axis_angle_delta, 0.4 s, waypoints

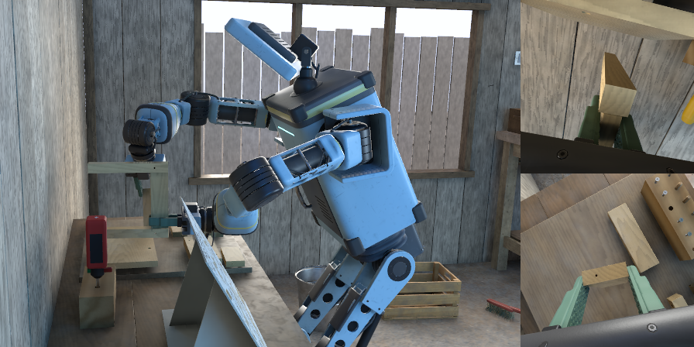R 543 -110 951, -17 -38 -91, -96 28 6, 49. L 551 133 934, 100 -9 1, 9 100 0, 15. Base. Camera 658 1752 1405, -23 -95 -21, -97 23 2

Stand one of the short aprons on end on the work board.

right position: -1.3 2.0 -2.6; rotation: -1.00 0.04 -0.08 12.2; gripper: 3.8
left position: 0.0 0.0 0.1; rotation: -0.14 -0.98 -0.15 0.2; gripper: 0.0
base: 0.0 0.0 0.0
